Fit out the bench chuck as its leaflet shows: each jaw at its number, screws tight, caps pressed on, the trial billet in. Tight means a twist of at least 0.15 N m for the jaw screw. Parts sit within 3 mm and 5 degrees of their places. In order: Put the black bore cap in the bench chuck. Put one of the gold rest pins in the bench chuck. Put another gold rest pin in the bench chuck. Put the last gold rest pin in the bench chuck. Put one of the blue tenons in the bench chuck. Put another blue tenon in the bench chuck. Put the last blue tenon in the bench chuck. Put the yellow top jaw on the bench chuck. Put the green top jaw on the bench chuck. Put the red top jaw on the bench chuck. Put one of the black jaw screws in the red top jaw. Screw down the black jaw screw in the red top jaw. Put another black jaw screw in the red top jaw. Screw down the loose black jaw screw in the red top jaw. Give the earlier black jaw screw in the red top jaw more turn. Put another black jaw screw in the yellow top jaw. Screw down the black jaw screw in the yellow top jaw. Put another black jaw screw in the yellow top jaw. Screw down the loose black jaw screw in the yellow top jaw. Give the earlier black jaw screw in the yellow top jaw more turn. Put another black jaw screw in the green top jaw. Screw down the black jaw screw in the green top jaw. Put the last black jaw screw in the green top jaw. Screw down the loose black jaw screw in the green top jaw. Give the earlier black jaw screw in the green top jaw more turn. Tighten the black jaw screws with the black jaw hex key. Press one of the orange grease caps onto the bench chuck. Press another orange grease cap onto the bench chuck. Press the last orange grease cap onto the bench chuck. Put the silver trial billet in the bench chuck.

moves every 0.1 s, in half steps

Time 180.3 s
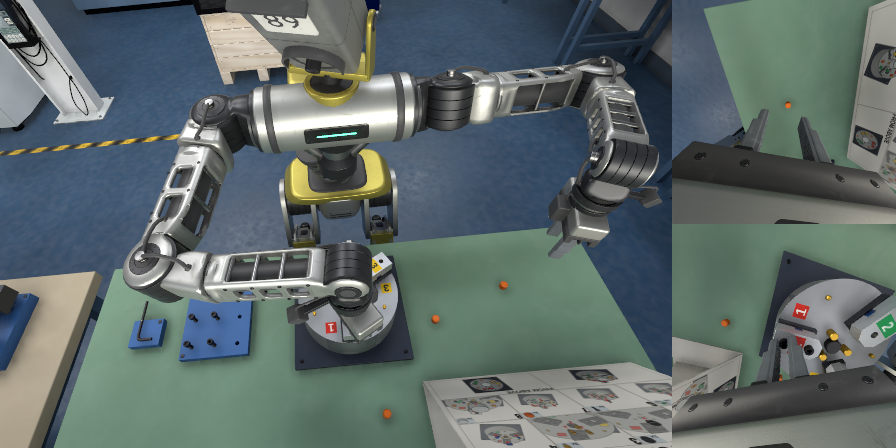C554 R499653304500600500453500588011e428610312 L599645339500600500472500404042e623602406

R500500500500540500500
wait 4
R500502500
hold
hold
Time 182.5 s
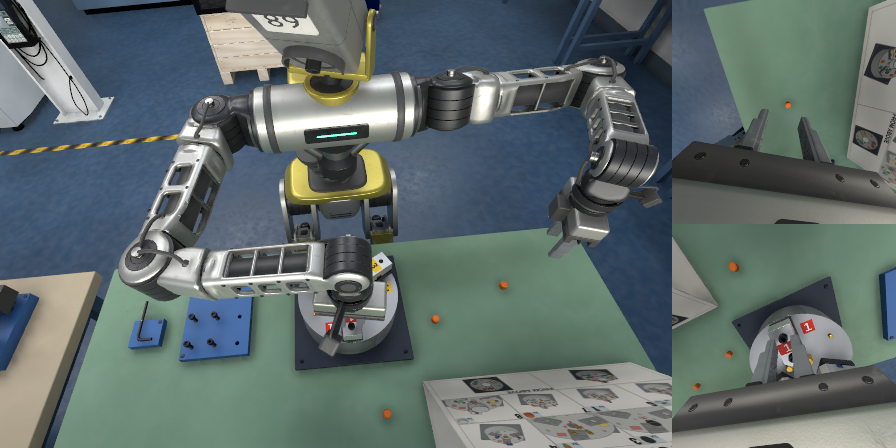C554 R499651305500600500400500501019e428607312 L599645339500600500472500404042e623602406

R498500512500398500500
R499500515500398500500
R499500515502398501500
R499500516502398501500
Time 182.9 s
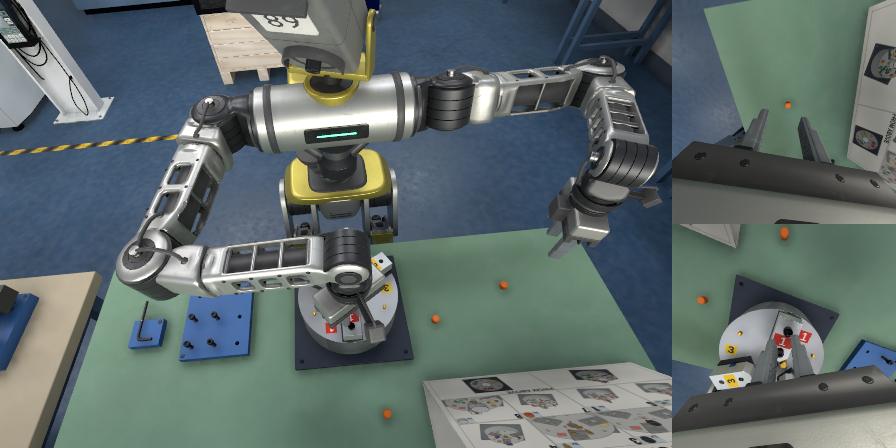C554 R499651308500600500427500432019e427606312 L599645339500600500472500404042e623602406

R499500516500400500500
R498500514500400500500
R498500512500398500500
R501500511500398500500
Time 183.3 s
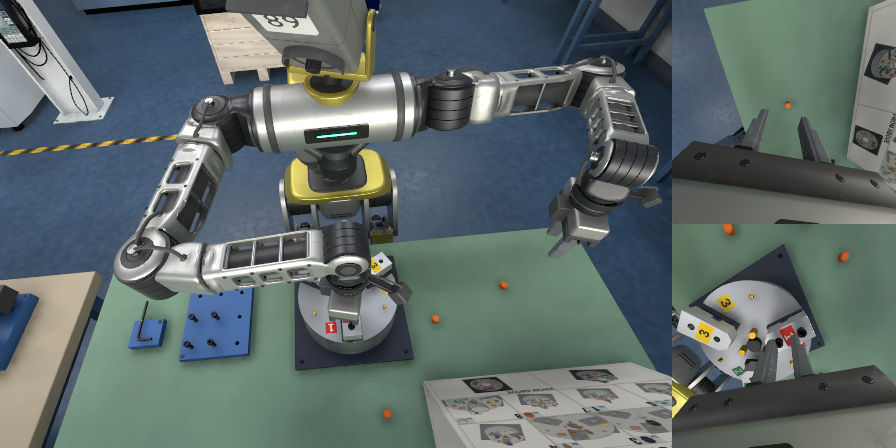C554 R498651311500600500493500400019e427606312 L599645339500600500472500404042e623602406

R501500511500398500500
R499500508502398501500
R499502504502398501500
R500506500500398500500
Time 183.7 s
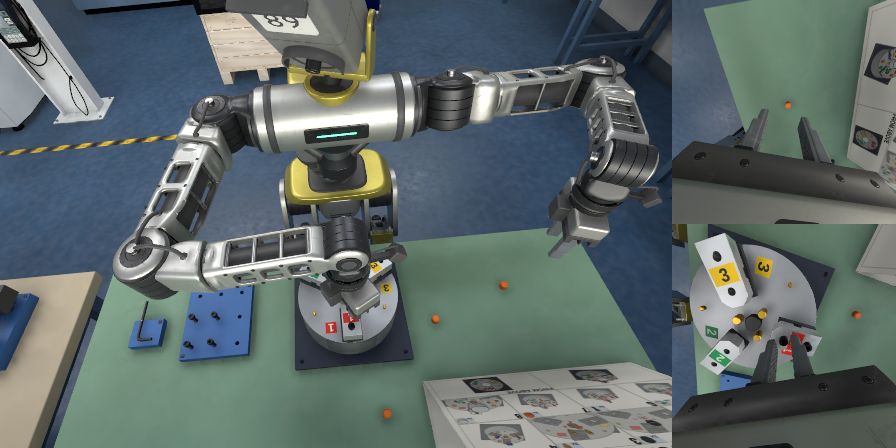C554 R498652313500600500563500423019e427606312 L599645339500600500472500404042e623602406

R500508500500398500500
R500510500500404500500
R500510500500426500500
R500506500500450500480
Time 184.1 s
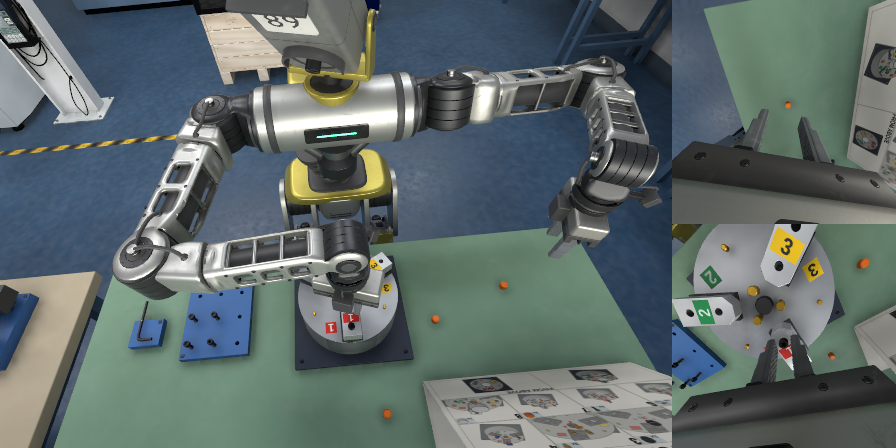C554 R498654313500600500598500479019e427606312 L599645339500600500472500404042e623602406

R500502500502474501500
hold
hold
R500500500500508500500
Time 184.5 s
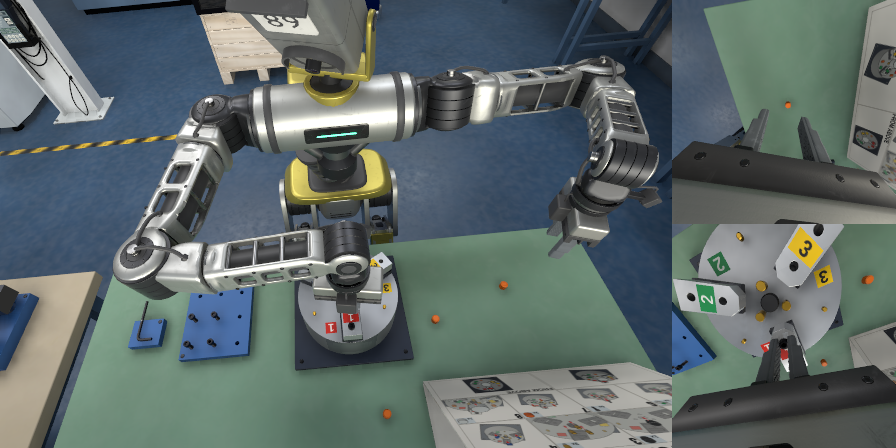C554 R498654313500600500600500490011e427606312 L599645339500600500472500404042e623602406

R500500500498544499500
R500500500498584499500
R500500500500602500500
R502500501500604500500
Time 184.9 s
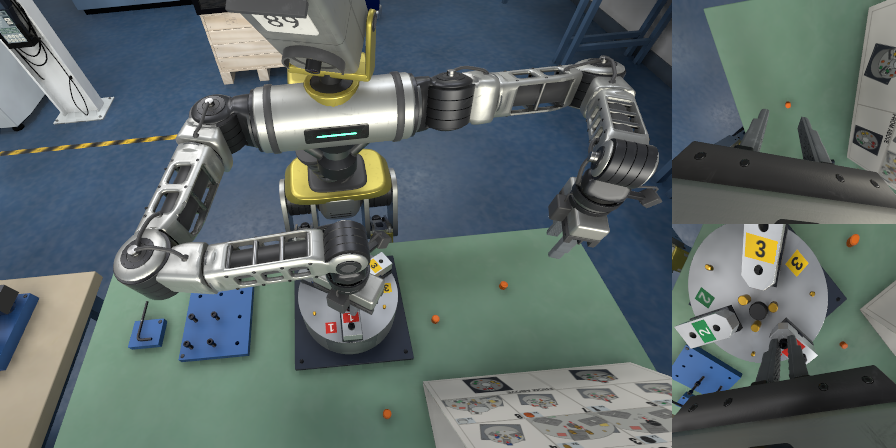C554 R498654313500600500582500443011e427607312 L599645339500600500472500404042e623602406

R502500501500606500500
R502500501500606500500
R502500501498606499500
R502500501498604499500
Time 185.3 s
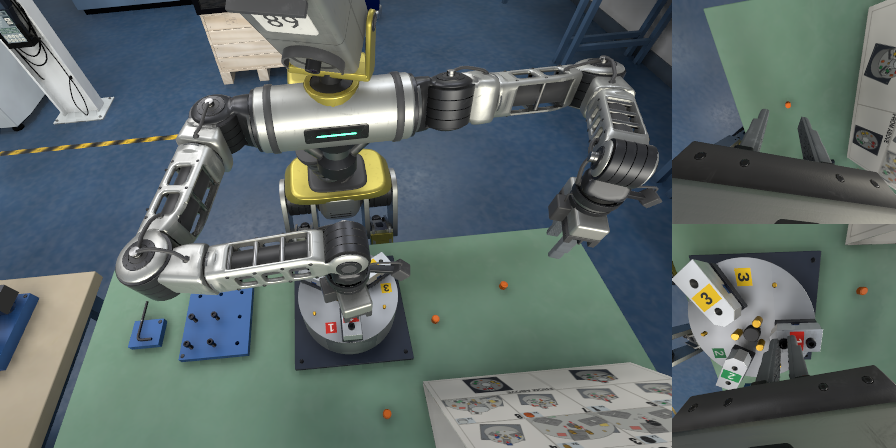C554 R498654313499600500518500402011e427607312 L598645339500600500472500404042e623602406

R502500501499604497500
R502500501501606498500
R502500501500606500500
R502500501500606500500
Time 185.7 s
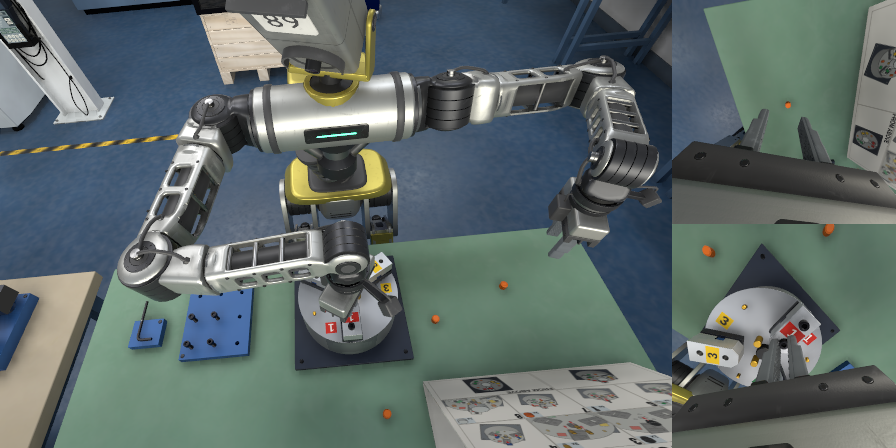C554 R498654313500600500443500417011e427609312 L598645339500600500472500404042e623602406

R501500498498606499500
R501500498498604499500
R501500498500604500500
R500500500500606500500
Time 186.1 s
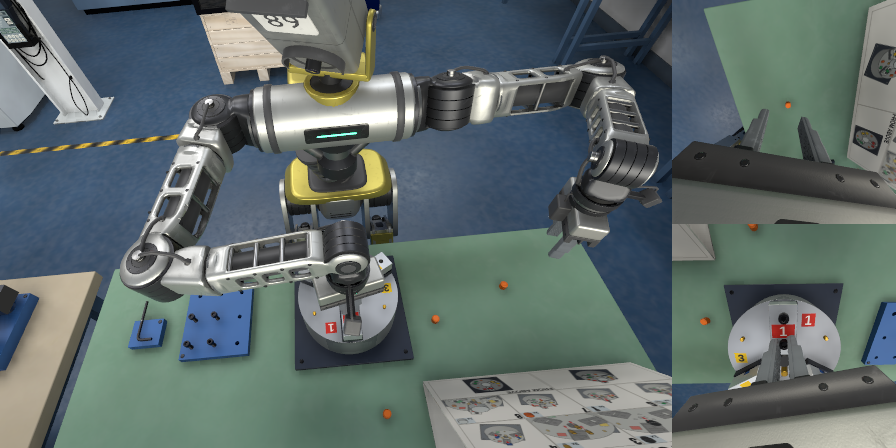C554 R498654313500600500402500480012e427610312 L599645339500600500472500404042e623602406

R500500500500608500500e496486499
R500500500500606500500
R500500500500606500500
R502500501500606500500
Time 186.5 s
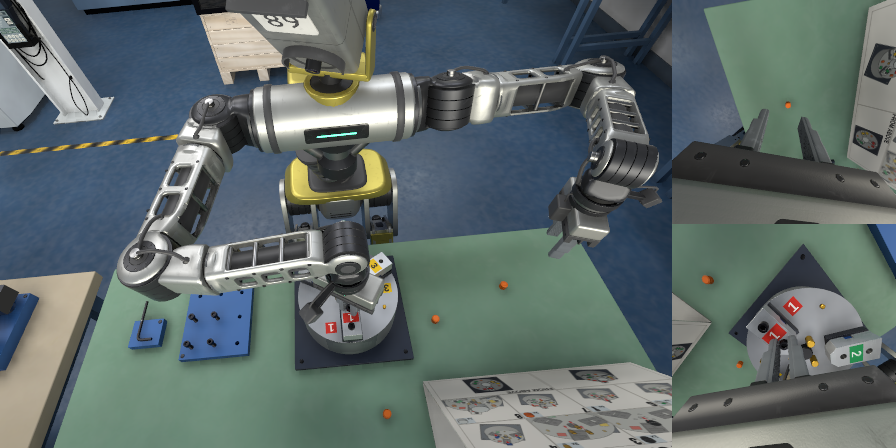C554 R498654313500600500417500556012e427608312 L599645339500600500472500404042e623602406

R502500501500606500500
R500500500500600500500
R500500500500564500500
hold
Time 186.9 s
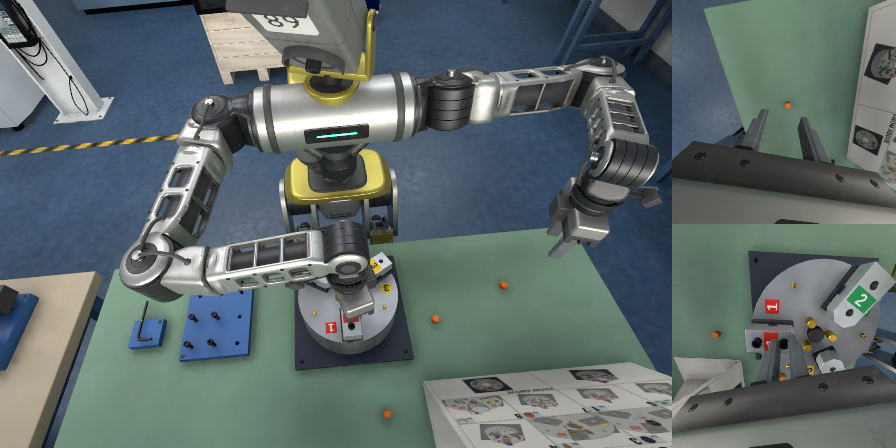C554 R498654313500600500468500595012e427610312 L599645339500600500472500404042e623602406

R500500500
hold
R500500500500500500510
R500500500500500500508
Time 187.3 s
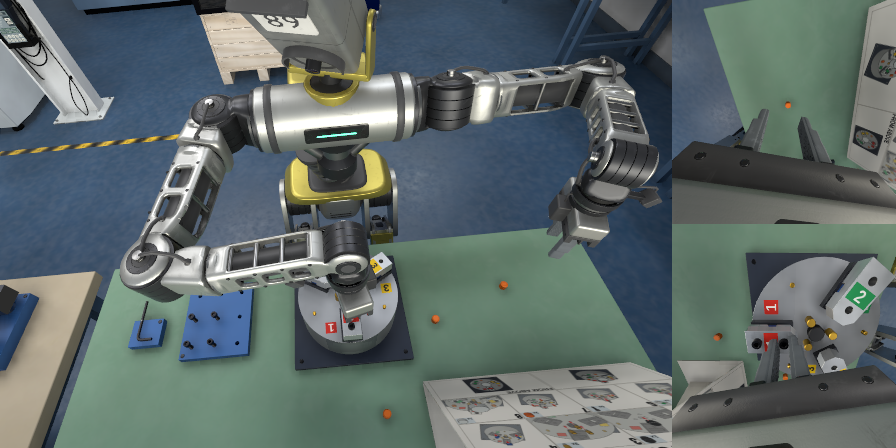C554 R498654313500600500469500595022e427610312 L599645339500600500472500404042e623602406

hold
hold
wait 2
R500486500
R494474500500496500500
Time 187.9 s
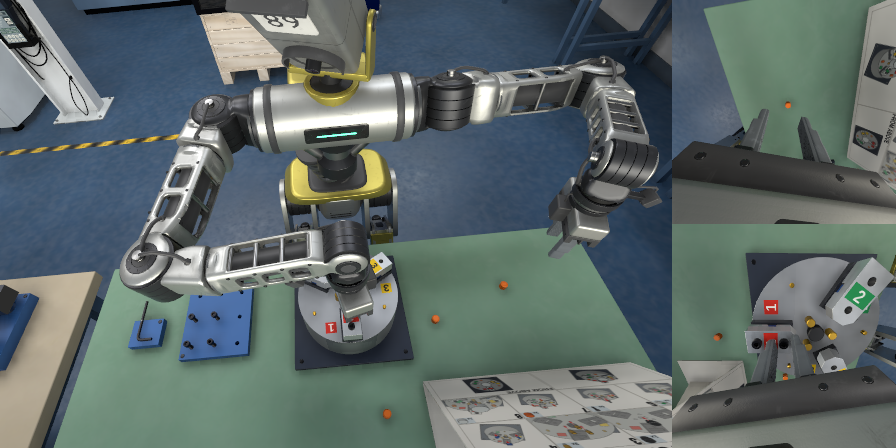C554 R498653313500600500469500595020e427609312 L599645339500600500472500404042e623602406

R468476502500474500500
R435486506500448500505
R411496509500432500500
R404502511500424500500
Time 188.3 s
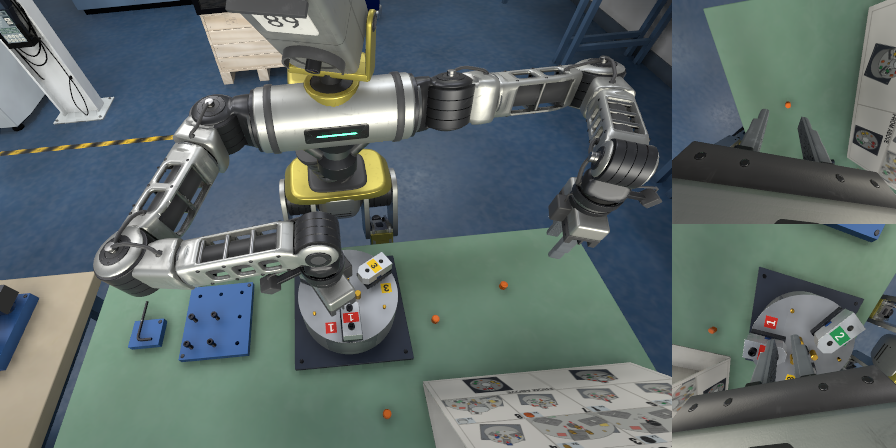C554 R486649314500600500440500580020e415607315 L599645339500600500472500404042e623602406

R401508512500422500500
R400512509501420503500
R400516509501420503500
R402520510500420500500
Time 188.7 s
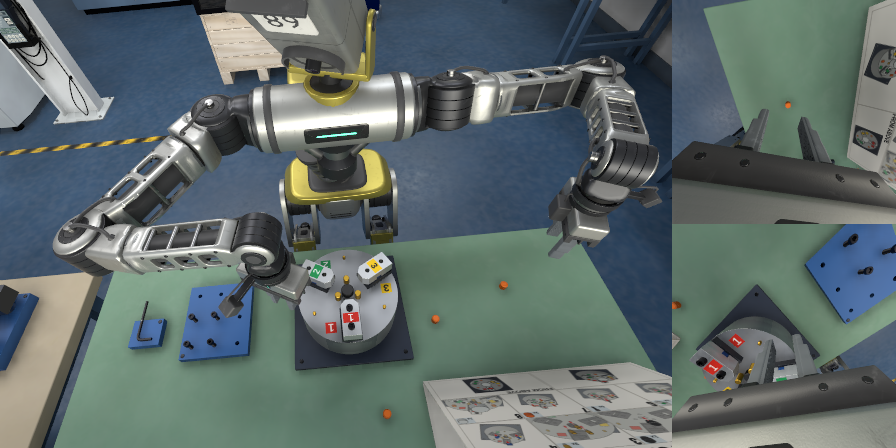C554 R465652316500600500406500534025e394608326 L599645339500600500472500404042e623602406

R402522510500420500500
R399526511502420501500
R402530510502420501500
R402536510499420502500
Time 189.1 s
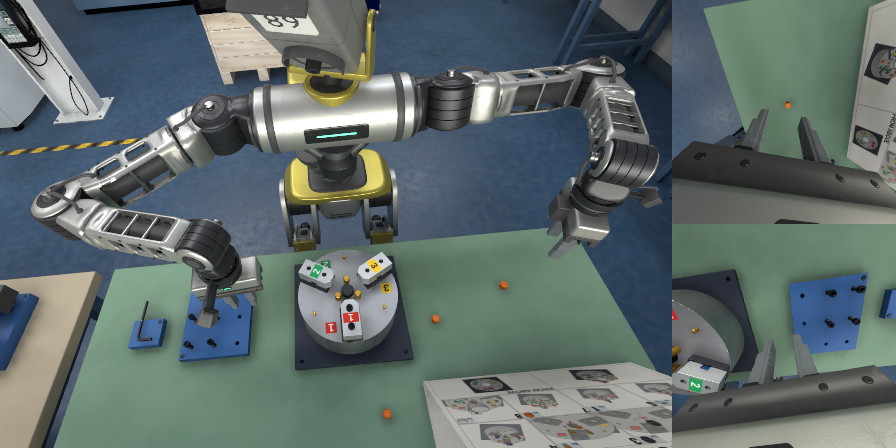C554 R444657318500600501403501476025e377608344 L599645339500600500472500404042e623602406

R408540510499424502500
R417542509500432500500
R430540507500444500500
R448538504500458500500
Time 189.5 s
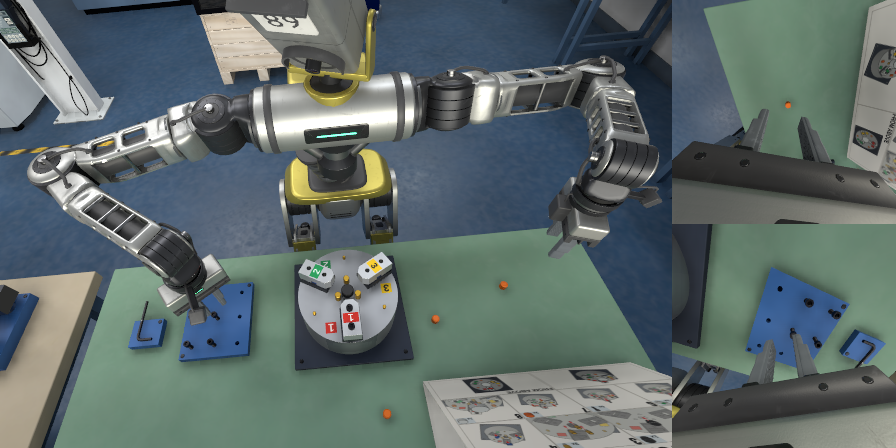C554 R426666320500600500426500432025e368606362 L599645339500600500472500404042e623602406

R472534501500476500500
R491526501
R500516500
hold
